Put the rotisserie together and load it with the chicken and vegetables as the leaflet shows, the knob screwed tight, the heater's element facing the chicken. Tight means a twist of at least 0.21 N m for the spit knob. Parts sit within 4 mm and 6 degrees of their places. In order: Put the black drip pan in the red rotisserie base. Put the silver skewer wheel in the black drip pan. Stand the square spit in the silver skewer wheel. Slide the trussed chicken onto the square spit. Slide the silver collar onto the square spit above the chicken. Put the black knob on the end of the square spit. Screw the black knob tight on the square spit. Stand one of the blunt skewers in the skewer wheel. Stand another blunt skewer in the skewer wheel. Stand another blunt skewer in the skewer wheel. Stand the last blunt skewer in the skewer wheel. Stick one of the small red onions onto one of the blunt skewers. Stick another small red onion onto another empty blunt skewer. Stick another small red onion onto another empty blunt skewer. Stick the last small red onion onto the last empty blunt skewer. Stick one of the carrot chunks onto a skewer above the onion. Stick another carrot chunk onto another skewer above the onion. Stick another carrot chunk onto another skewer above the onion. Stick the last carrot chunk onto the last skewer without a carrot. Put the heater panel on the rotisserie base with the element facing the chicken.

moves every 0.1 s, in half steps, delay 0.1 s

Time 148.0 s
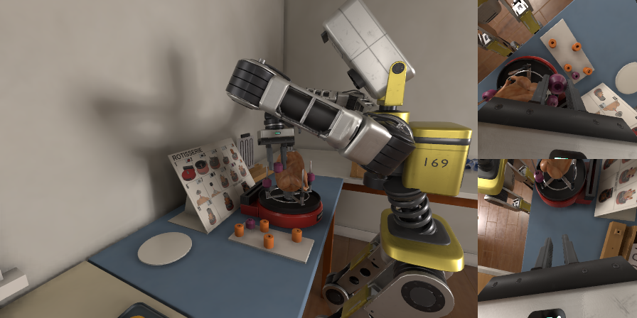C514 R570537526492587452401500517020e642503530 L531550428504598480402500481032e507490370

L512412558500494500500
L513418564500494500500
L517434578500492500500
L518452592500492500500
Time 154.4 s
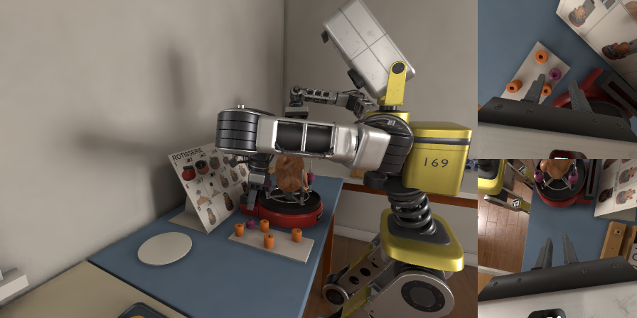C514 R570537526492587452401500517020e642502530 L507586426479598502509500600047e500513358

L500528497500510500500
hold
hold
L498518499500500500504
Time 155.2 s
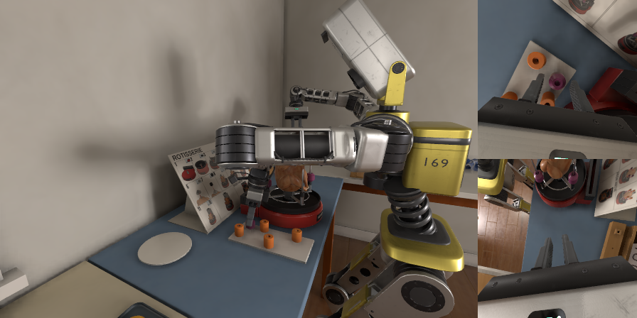C514 R570537526492587452401500517020e642503530 L507600426480598503516500599051e499520359

L499514502502500501460e501508506
L500504500502500501460
L501502498500500500460
L499496502500500500467
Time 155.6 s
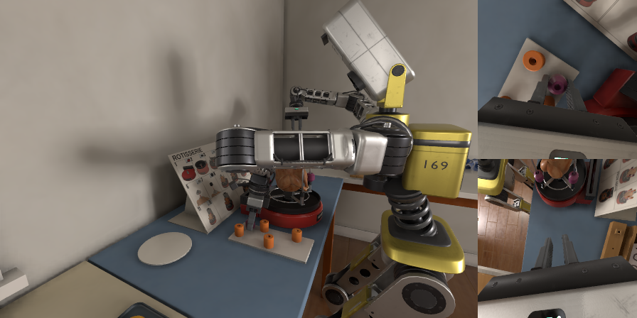C514 R570537526492587452401500517020e642504530 L507603426479598503516500599033e499522360

L500496500
L506472502500504500500
L513442503500510500500
L526418503500522500500
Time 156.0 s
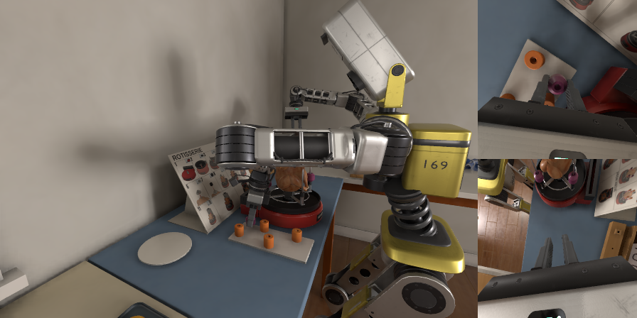C514 R570537526492587452401500517020e642503530 L508599426479598504519500598032e499520360

L535404505500530500500
L541398507498534499500
L542398508498534499500
L547402509500536500500e511444499
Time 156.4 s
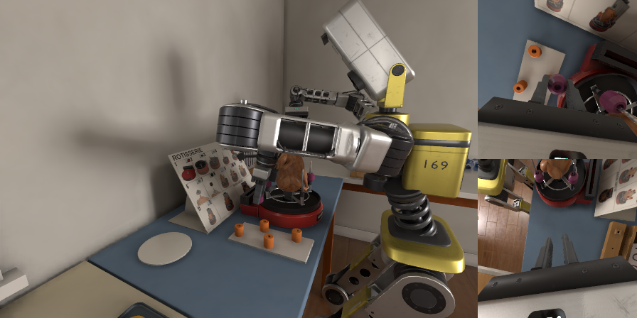C514 R570537526492587452401500517020e642503530 L515577427481598509540500591032e501510357

L552406509500540500500
L561410510498542499500
L570416512498544499500
L577422513500546500500
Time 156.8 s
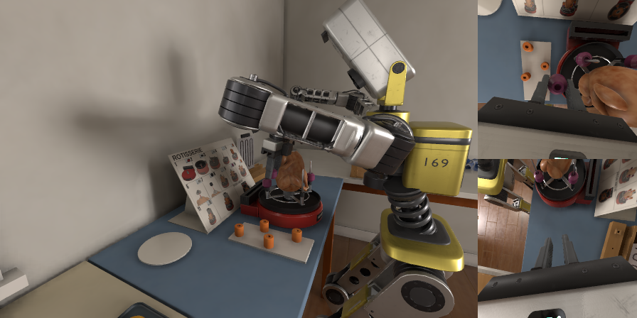C514 R570537526492587452401500517020e642503530 L528557429484598514566500575032e504499357

L582434512500546500500
L584468514500544500500e513470541
L580504513498542499500e510482549
L564518510498532499500
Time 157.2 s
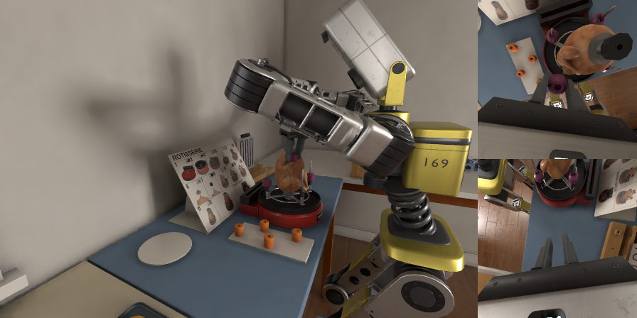C514 R570537526492587452401500517020e642503530 L546546432489598518588501548032e507491364

L543518507501522498500
L523512503501512498500
hold
hold
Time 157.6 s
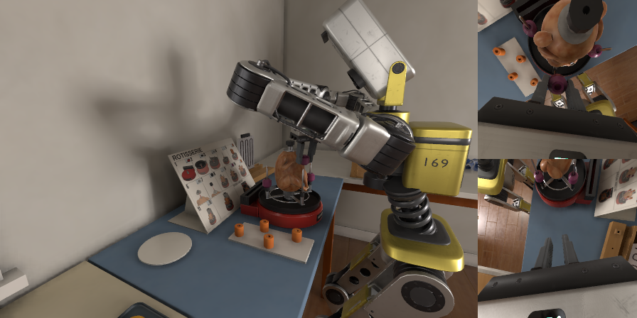C514 R570537526492587452401500517020e642503530 L554549434492598519594500535032e507491372

hold
L497508497
L497516495503500500500
L498518496
L498514499
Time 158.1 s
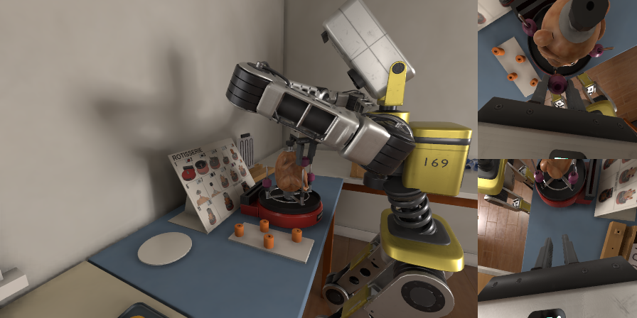C514 R570537526492587452401500517020e642503530 L553551433493598520594500535032e507492371

L499516502
L499520502
L500530500
L500540500
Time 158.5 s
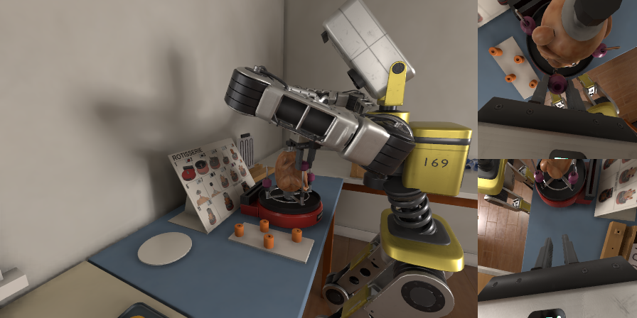C514 R570537526492587452401500517020e642503530 L553555433493598520594500535032e506494372

L500550500
L500556500
L499554502e496522517
L499546502
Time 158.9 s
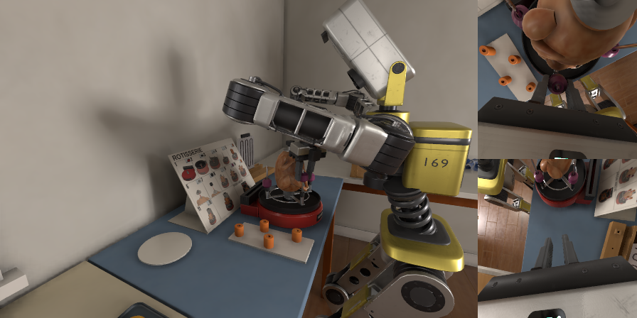C514 R570537526492587452401500517020e642503530 L553566433493598520594500535032e504499375

L500534500
L500524500
L500512500
hold
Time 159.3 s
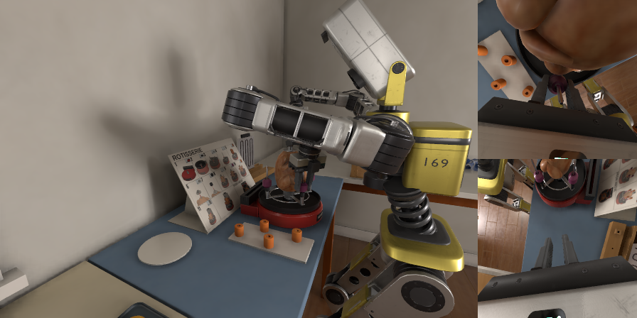C514 R570537526492587452401500517020e642503530 L553574433493598520594500535032e503503377

hold
L498500499499500502515
hold
L500500500
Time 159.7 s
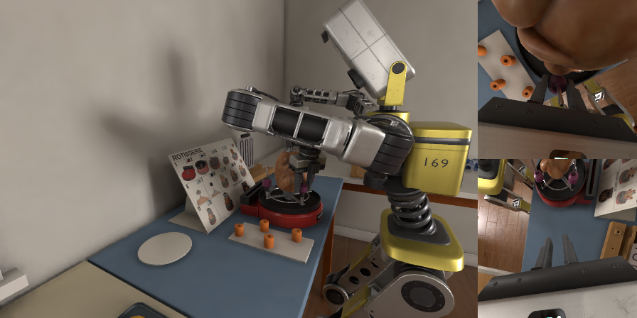C514 R570537526492587452401500517020e642503530 L553574433492598520594500535047e503503378

hold
L503484497
L503456493
L502430488
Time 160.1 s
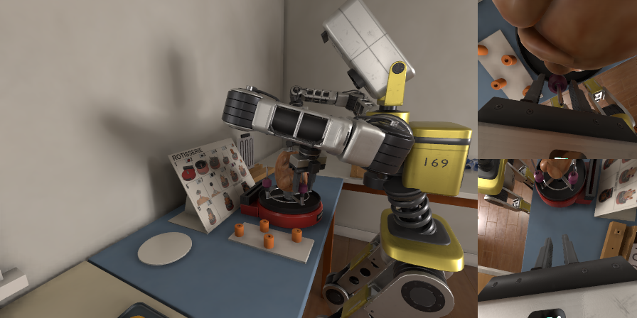C514 R570537526492587452401500517020e642503530 L553573433492598520594501535047e503502377

L494414488500502500500
L477414487501506498500
L453424488500510500500e503484426
L434462486498512499500
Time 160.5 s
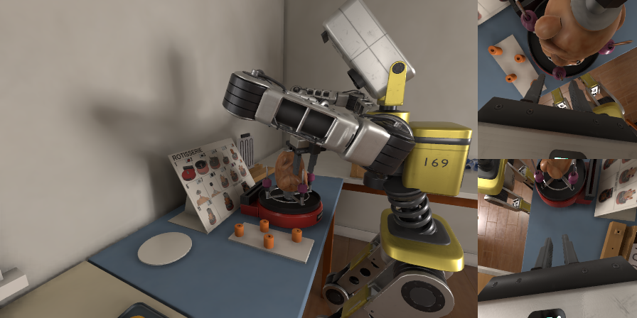C514 R570537526492587452401500517020e642503530 L551556430493598521594500533047e505495368

L427518482498514499500
L429566484500514500500
L440590485499512502500
L447598486499510502500
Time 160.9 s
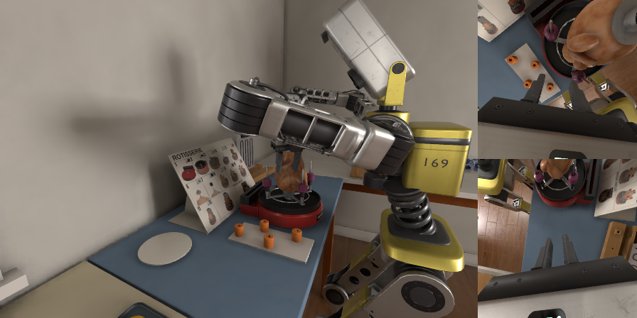C514 R570537526492587452401500517020e642503530 L536557427496598521597499523047e503503353

L449598487499510502500e496552466
L452594487500510500500
L456586488500510500500
L465572490502508501500
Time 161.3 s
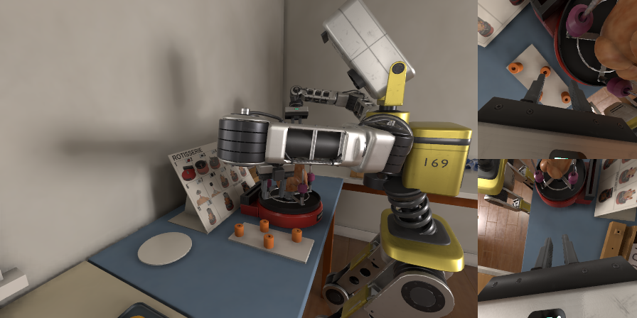C514 R570537526492587452401500517020e642503530 L525578424497598520599500515047e502516345

L473552491500506503500
L484532495499504502500
hold
L497502500
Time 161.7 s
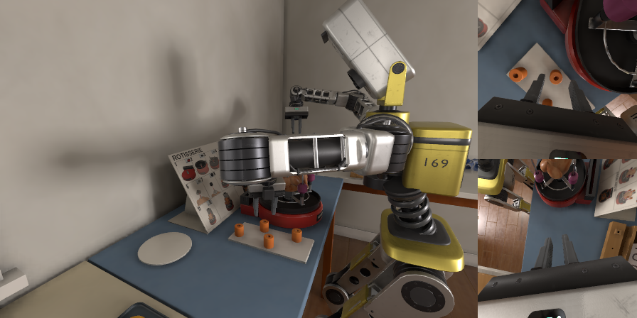C514 R570537526492587452401500517020e642503530 L519590422498598520600500510047e502522342

hold
hold
L502520501501500498503
L502540501
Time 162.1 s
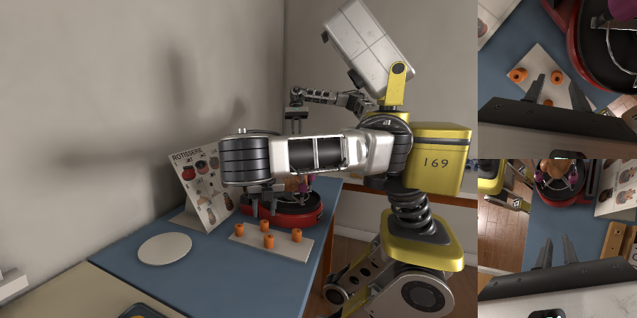C514 R570537526492587452401500517020e642503530 L519591422498598521600500510048e502522342

L500552500500500500496
L500554500
L500538500
L500516500
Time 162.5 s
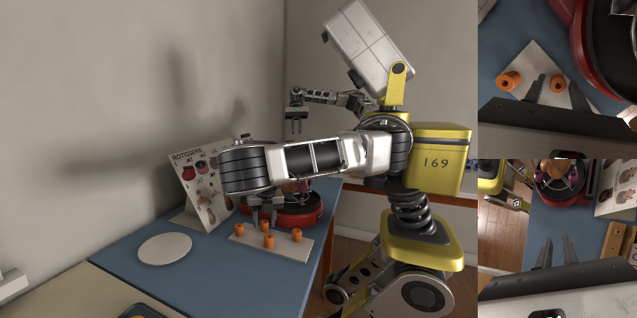C514 R570537526492587452401500517020e642503530 L519603422498598520600500510046e502528344

hold
hold
L502500501500500500460
L500500500500500500460
L500500500500500500465
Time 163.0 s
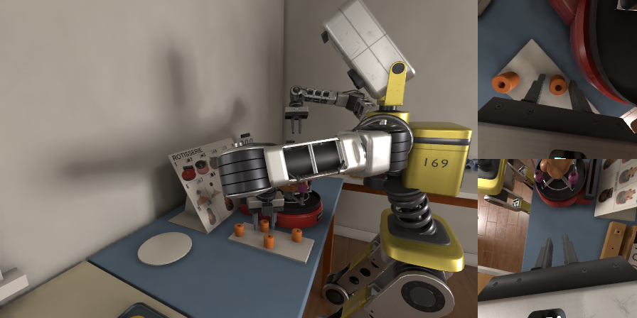C514 R570537526492587452401500517020e642503530 L519603422498598521600500510035e502528344

hold
L500496500
L504474501500498500500e498480499
L509450502500496500500
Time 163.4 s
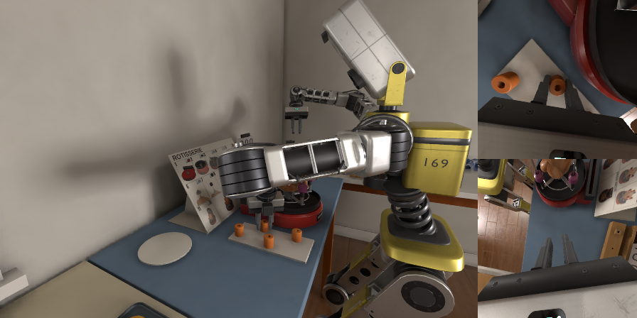C514 R570537526492587452401500517020e642503530 L519603422498598521600500510027e502528344

L516428505500490500500
L525414507500484500500
L531408509500482500500
L532408511500482500500
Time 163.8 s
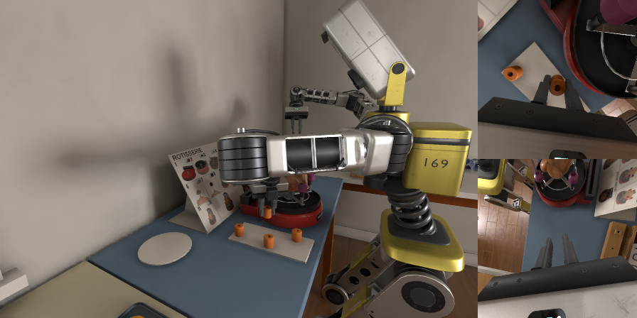C514 R570537526492587452401500517020e642503530 L522588423496598521598500517027e502521344

L534410512498482499500
L540412511498480499500e501442531
L546414514500480500500e504438539
L549416516500480500500e508438545
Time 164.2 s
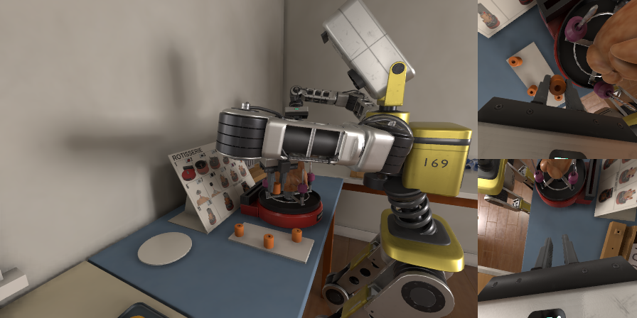C514 R570537526492587452401500517020e642503530 L530568425493598520595500532027e502510350

L553420517500478500500e512438548
L555428518500478500500e517438552
L561456520500478497500e519448559
L563484520500478497500
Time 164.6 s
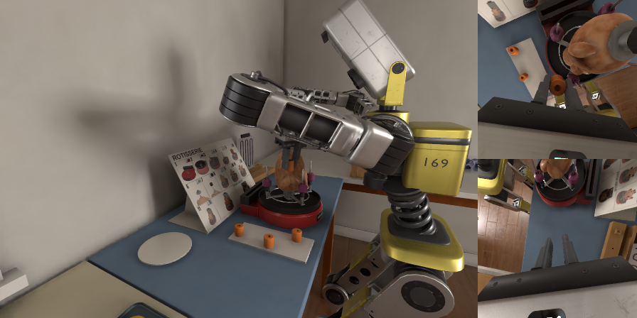C514 R570537526492587452401500517020e642503530 L542550429490598519588501547027e504496361

L551502516500484500500
L534510512502490501500
L516510505
L504504501501498498500
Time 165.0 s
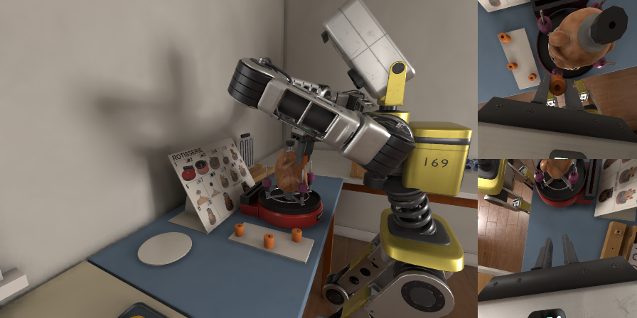C514 R570537526492587452401500517020e642503530 L553549433487598517582500558027e508489373

hold
hold
L499506502
L499512504
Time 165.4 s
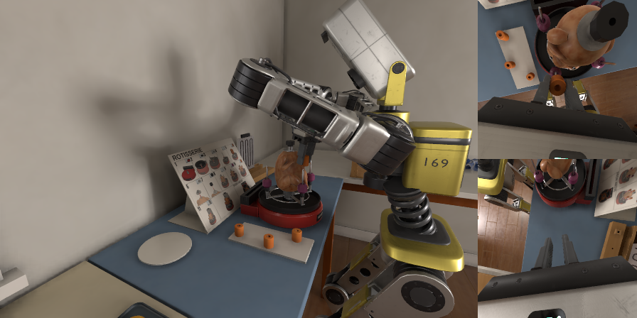C514 R570537526492587452401500517020e642503530 L553550433488598518581500558027e508489373

L500514503
L500512500
L500514500
L499518502
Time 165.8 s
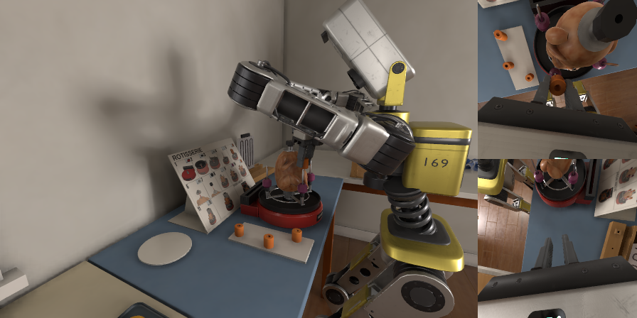C514 R570537526492587452401500517020e642503530 L553553433488598518581500558027e507491375

L500530500
L500542500
L498544499
L498538499
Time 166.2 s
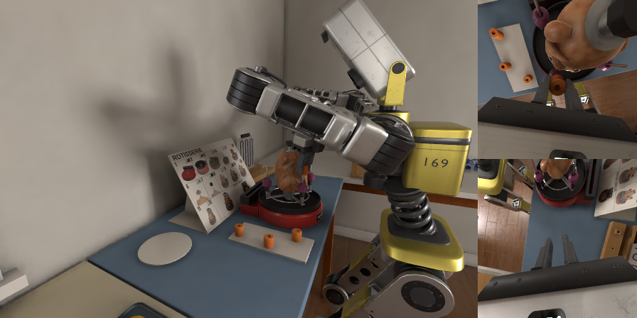C514 R570537526492587452401500517020e642503530 L553559433488598518581500558027e506494377

L500528500
L500520500e501502506
hold
L500502500
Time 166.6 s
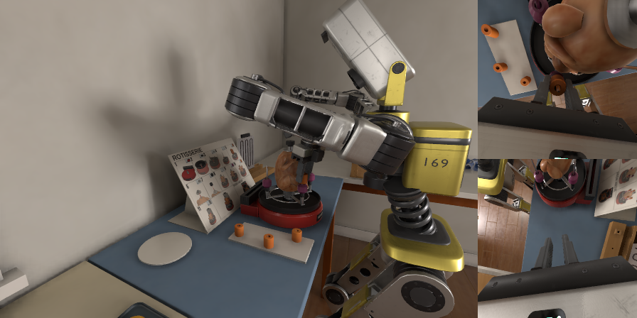C514 R570537526492587452401500517020e642503530 L553566433488598518581500558027e506496378

hold
hold
L500500500500500500516
hold
hold
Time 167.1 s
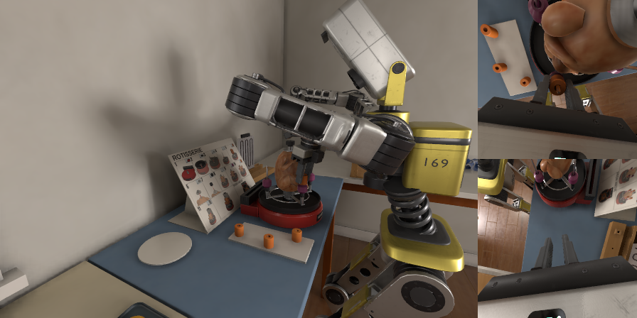C514 R570537526492587452401500517020e642503530 L553566433488598518581499558042e506496378

hold
L501484498
L503458493
L497436487500494500500
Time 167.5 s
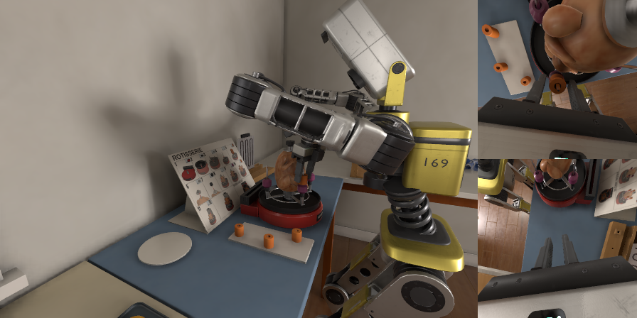C514 R570537526492587452401500517020e642503530 L553563433488598518581500558043e506496378

R500500500 L481424485500484500500
L458434482500470500500
L431460478499456502500
L417500479497448500500
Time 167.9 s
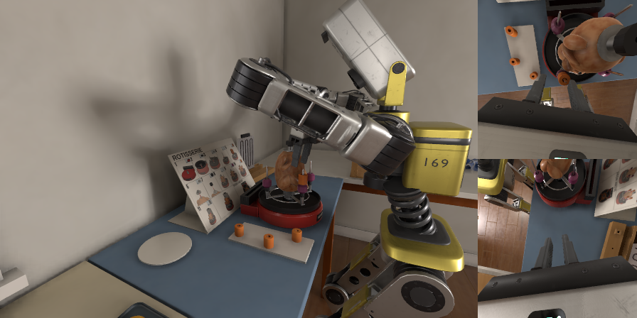C514 R570537526492587452401500517020e642503530 L547549429485598516570499571043e507490368

L417542479498446499500e490524456
L419568479500448500500
L424574480500450500500
L424576480500450500500
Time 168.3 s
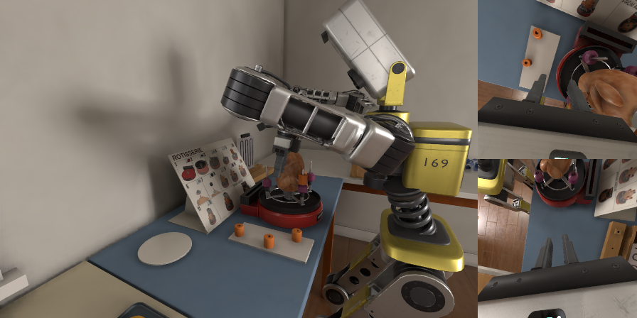C514 R570537526492587452401500517020e642503530 L526561424481598507532500595043e504498357

L424576480500450503500
L425576481500450503500
L425576481500450500500
L428572481500454500500e493536489
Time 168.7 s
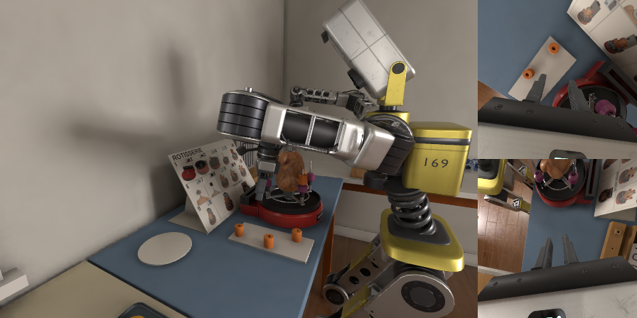C514 R570537526492587452401500517020e642503530 L512575420479598500499500600043e502505353

L435566481500458500500e495528493
L447554486500464500500
L462538490502474501500
L477522494500484503500
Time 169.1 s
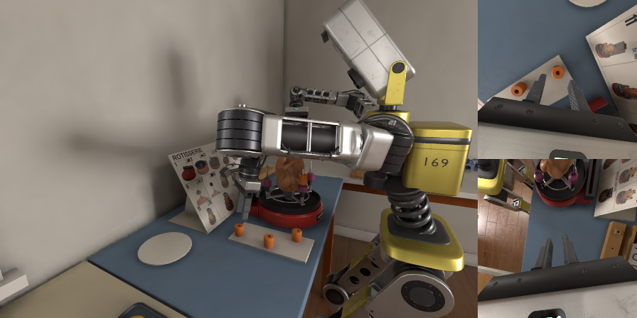C514 R570537526492587452401500517020e642502530 L499589416481598493469501595043e501512352

L491510498
hold
hold
hold
L500518500501500498505
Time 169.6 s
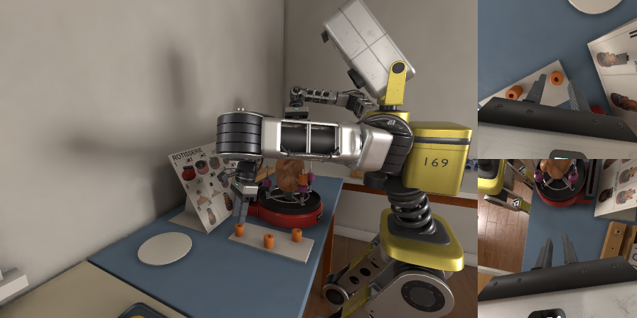C514 R570537526492587452401500517020e642502530 L497591416480598492465500594043e501514352

L502540501
L500554500500500500500
L500554500
L502536501
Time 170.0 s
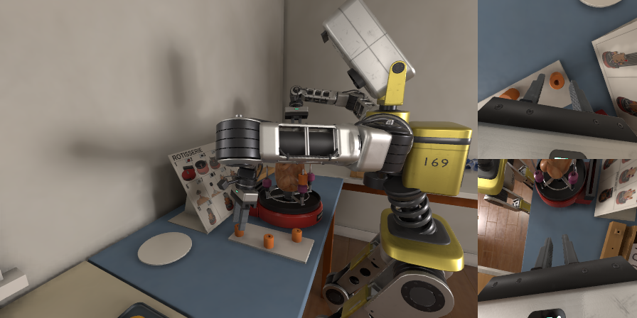C514 R570537526492587452401500517020e642502530 L497598416481598493465500594048e500518353

L500516500500500500460
L500504500500500500460
L501502498500500500460
hold
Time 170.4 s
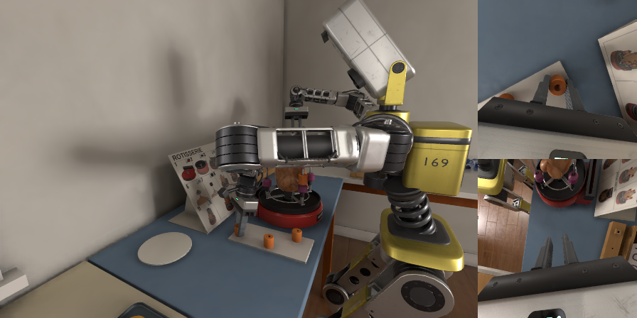C514 R570537526492587452401500517020e642502530 L497603416481598493465500594028e500520354

L500496500
L503472503500496500500
L505444507500490500500
L510420513500478500500e504458508
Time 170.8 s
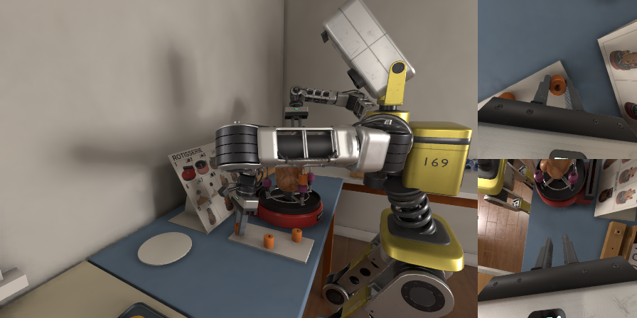C514 R570537526492587452401500517020e642502530 L497601416481598493464500593027e500519354

L516406521500466500500e505448519
L521400528500460500500
L523402532498458499500
L528408538498456499500
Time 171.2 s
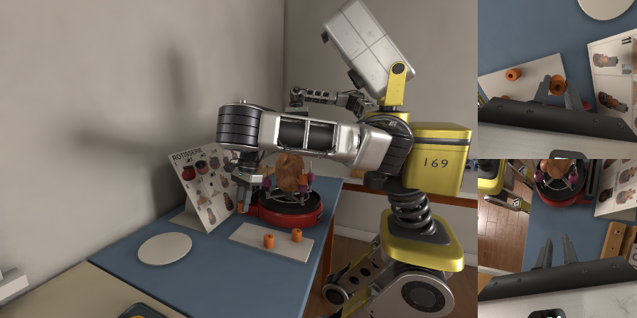C514 R570537526492587452401500517020e642503530 L501581420483598489443499582027e501509357

L534414548500454500500
L539420554500452500500
L543424558500450500500
L545428562500448500500
